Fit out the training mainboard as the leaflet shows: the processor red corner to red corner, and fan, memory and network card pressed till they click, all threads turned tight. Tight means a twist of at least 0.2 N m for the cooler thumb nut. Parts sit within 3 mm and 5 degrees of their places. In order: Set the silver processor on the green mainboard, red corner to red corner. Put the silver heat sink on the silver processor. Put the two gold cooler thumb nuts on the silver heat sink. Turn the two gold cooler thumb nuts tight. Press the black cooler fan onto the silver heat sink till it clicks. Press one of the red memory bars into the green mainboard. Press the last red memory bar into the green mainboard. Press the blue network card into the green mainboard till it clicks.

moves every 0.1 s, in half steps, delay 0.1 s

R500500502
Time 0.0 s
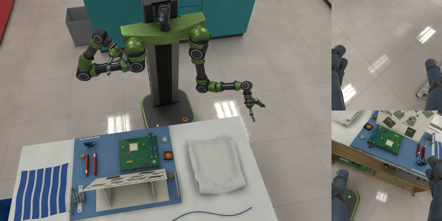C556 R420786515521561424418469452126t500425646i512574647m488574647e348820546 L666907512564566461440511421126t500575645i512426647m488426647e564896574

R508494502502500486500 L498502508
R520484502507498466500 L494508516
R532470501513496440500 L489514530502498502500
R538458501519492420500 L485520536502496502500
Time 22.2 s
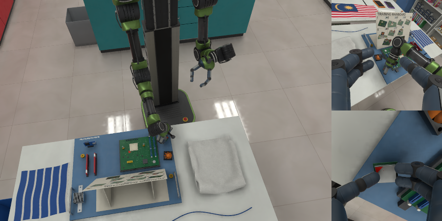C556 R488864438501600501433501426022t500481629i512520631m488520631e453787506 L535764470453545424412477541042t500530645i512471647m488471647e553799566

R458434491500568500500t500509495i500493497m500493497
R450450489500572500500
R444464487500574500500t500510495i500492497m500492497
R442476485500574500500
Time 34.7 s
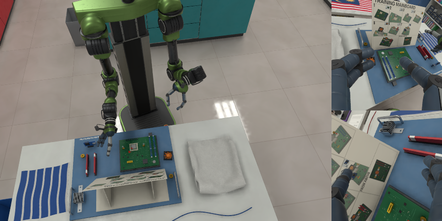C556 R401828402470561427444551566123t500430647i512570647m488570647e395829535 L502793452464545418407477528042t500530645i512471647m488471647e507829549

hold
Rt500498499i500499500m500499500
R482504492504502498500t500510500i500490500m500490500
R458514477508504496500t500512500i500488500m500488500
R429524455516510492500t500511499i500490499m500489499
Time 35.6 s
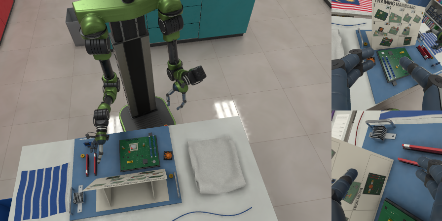C556 R385834389468574441454542578092t500445646i512554647m488553646e397830513 L502793452464545418407477528042t500530645i512471647m488471647e507829549

R428526375546526483500t500509500i500493500m500493500
R438520369546526483500t500502500i500498500m500498500
R446518365544526483500t500508500i500493500m500493500
R450520367542524485500t500499500i500499500m500499500
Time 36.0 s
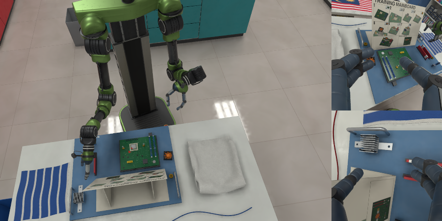C556 R375839371469588464468525591079t500452646i512548647m488548646e394825488 L502793452464545418407477528042t500530645i512471647m488471647e507829549

R456526373536520487500t500499500
R464536391528516489500
R473552421520512490500
R483558452512508494500m500501500
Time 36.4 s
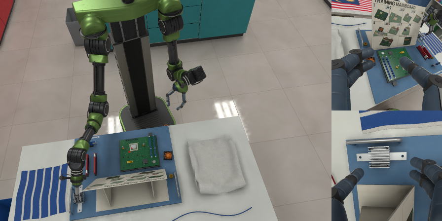C556 R367844349474596490481505598077t500452646i512546647m488546647e389806457 L502793452464545418407477528042t500530645i512471647m488471647e507829549

R492542480
R500520494
hold
hold
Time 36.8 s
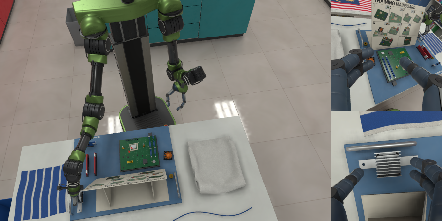C556 R364852343476597497485500599078t500452646i512547647m488547647e387797449 L502793452464545418407477528042t500530645i512471647m488471647e507829549

hold
R498530504
R496558506500502500500
R496574508
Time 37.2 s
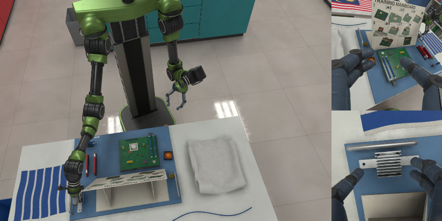C556 R364854343476597496485500599078t500452646i512547647m488547647e387797449 L502793452464545418407477528042t500530645i512471647m488471647e507829549

R498564506
R500540504
hold
hold
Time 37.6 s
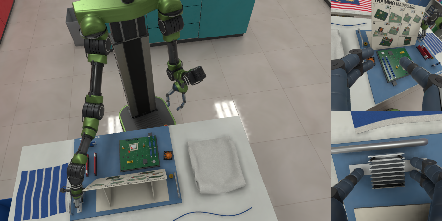C556 R364865344476597497486500599078t500452646i512547647m488547647e387796448 L502793452464545418407477528042t500530645i512471647m488471647e507829549

hold
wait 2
Rt500505500i500495500m500495500
R500496502
Ri500495500m500495500
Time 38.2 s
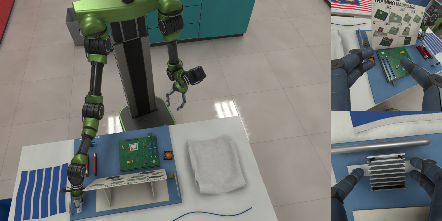C556 R364865344476597497485500599073t500454646i512545647m488545646e387796448 L502793452464545418407477528042t500530645i512471647m488471647e507829549

Rt500505500i500495500m500495500
R502498504t500505500i500495500m500495500
Rt500505500i500495500m500495500
Rt500505500i500495500m500495500
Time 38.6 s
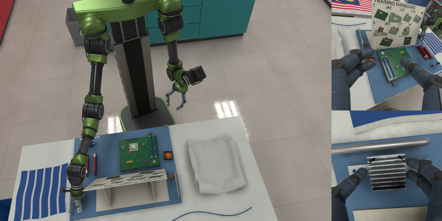C556 R364865344476597497485500599062t500460646i512539647m488539647e387796448 L502793452464545418407477528042t500530645i512471647m488471647e507829549

Rt500505500i500495500m500495500
Rt500505500i500495500m500495500
Rt500505500i500499500m500499500
Rt500505499i500497500m500497500
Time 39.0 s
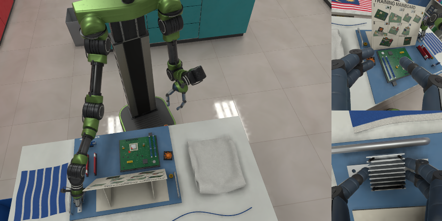C556 R364865344476597497485500599053t500465646i512535647m488535647e387796448 L502793452464545418407477528042t500530645i512471647m488471647e507829549

Rt500513497i500490498m500490498
Rt500521494i500483496m500483496
R500494502t500521494i500482496m500482496
R500486502t500522494i500481496m500481496
R500472504
R504440512
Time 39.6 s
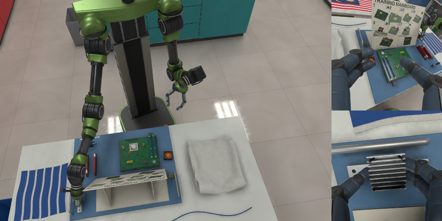C556 R364864344476597497485500599050t500467645i512534646m488534646e387796448 L502793452464545418407477528042t500530645i512471647m488471647e507829549

R508414526
R519400560
R530410599
R540438633
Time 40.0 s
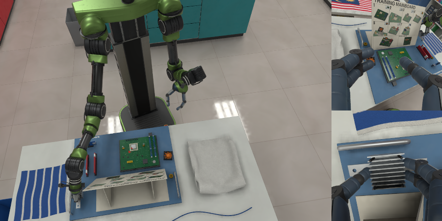C556 R366850351476597496485501599050t500467645i512534646m488534646e389806457 L502793452464545418407477528042t500530645i512471647m488471647e507829549

R543464649
R545484657502490500500
R545490659502478500500
R545494661502464500500
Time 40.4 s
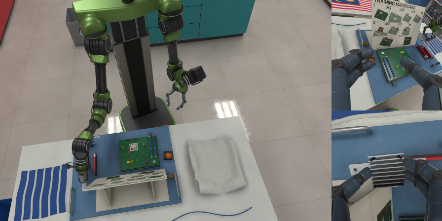C556 R373845376476597494481501598050t500467645i512534646m488534646e393820478 L502793452464545418407477528042t500530645i512471647m488471647e507829549

R545494661502454500500
R545494661502444500500
R545494661502436500500
R545496661502430500500
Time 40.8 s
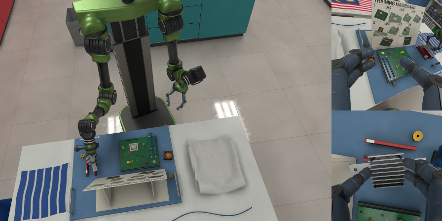C556 R380844403479597488453501588050t500467645i512534646m488534646e395829502 L502793452464545418407477528042t500530645i512471647m488471647e507829549

R547496659502426500500
R555494655502422500500
R571492641502422500500
R600492604502422500500
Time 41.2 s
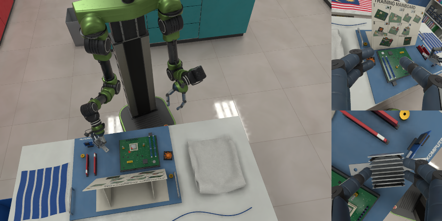C556 R389843429485597480420500559050t500467645i512534646m488534646e399830525 L502793452464545418407477528042t500530645i512471647m488471647e507829549

R627490560502422500500 L500500502
R644490509502426500500
R649490471502428498500
R649494447502436498500
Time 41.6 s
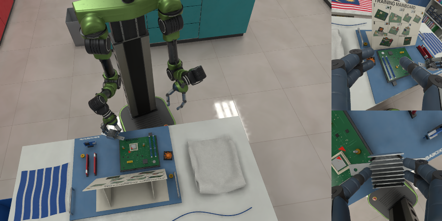C556 R411842434494597475402499520050t500467645i512534646m488534646e397830527 L502794452464545418407477528042t500530645i512471647m488471647e507829549

R645500441502442498500
R625518448500454498500
R599532460500464498500
R560530477500478498500
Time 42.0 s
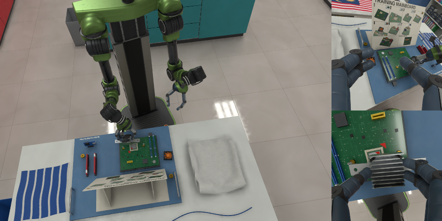C556 R433844425501597475400499491050t500467645i512534646m488534646e399830513 L502794452464545418407477528042t500530645i512471647m488471647e507829549

hold
hold
hold
hold
R502508504502498502500
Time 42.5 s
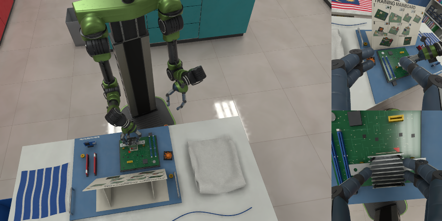C556 R437847424503597476401499486050t500467645i512534646m488534646e400830511 L502794452464545418407477528042t500530645i512471647m488471647e507829549

R502516508504498506500
R502516508
hold
R500500502500500502500
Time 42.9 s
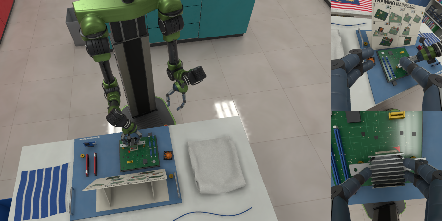C556 R437849425500597477401497486050t500467645i512534646m488534646e400830511 L502794452464545418407477528042t500530645i512471647m488471647e507829549

hold
hold
R500498502
R500498500500500498500
R500498494502502496500
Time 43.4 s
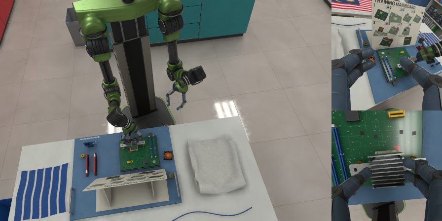C556 R437849425500597477401496486050t500467645i512534646m488534646e400830511 L502794452464545418407477528042t500530645i512471647m488471647e507829549

R498498490
R498498492502502496500
hold
hold
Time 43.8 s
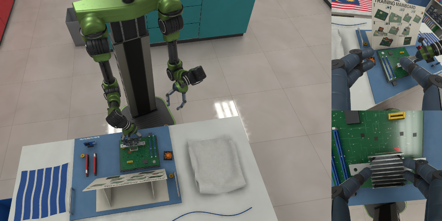C556 R437849423501598479401498486050t500467645i512534646m488534646e400830509 L502794452464545418407477528042t500530645i512471647m488471647e507829549

hold
hold
R502498502500500502500
R502502504
R502504504
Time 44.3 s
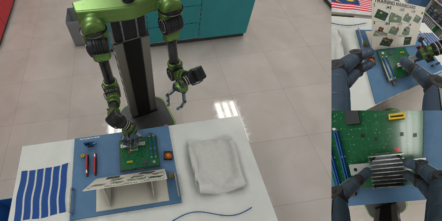C556 R437849423501598479401498487050t500467645i512534646m488534646e400830509 L502794452464545418407477528042t500530645i512471647m488471647e507829549

R500508504
R500510502
R500512502
R500510502
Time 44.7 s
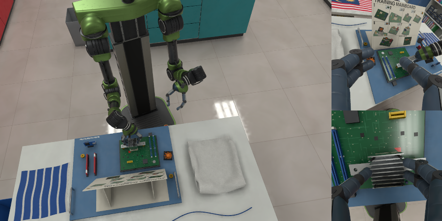C556 R438851423501598479401498487050t500467645i512534646m488534646e400830510 L502794452464545418407477528042t500530645i512471647m488471647e507829549

R500510502
R500510502
R500512502
R498512502
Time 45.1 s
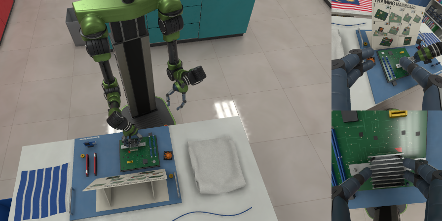C556 R438853423501598479401498487050t500467645i512534646m488534646e400830511 L502794452464545418407477528042t500530645i512471647m488471647e507829549

R498512502
R498512502
R498516502
R500498500500500500500
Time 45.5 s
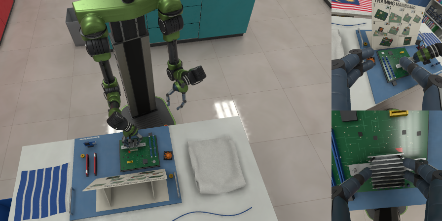C556 R438854423501598478401498487050t500467645i512534646m488534646e400830511 L502793452464545418407477528042t500530645i512471647m488471647e507829549

R498498502
hold
hold
hold
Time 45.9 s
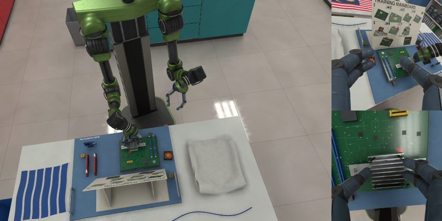C556 R438854423501598478401498486050t500467645i512534646m488534646e400830511 L502794452464545418407477528042t500530645i512471647m488471647e507829549

hold
R500492502502500500500
R500484502
R500478502
